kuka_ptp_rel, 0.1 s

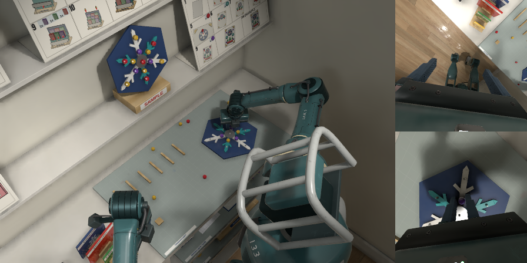R joints 57 98 -89 94 76 -52 73, 308 -628 36, 11 -24 -97, -93 -38 -1, 21. L joints 112 32 -77 99 -67 110 -107, 401 115 388, 0 0 -100, 0 -100 0, 110. Torso joints 366. Base. Camera 139 481 1354, 18 -61 -77, -96 -27 -1

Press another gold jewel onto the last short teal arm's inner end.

R: PTP_REL {A1 0.26, A2 0.75, A3 0.58, A4 0.75, A5 0.19, A6 -0.81, A7 -0.26}
R: GRIP(29.5)
L: PTP_REL {A1 0.00, A2 0.03, A3 0.01, A4 0.05, A5 0.01, A6 -0.01, A7 0.01}
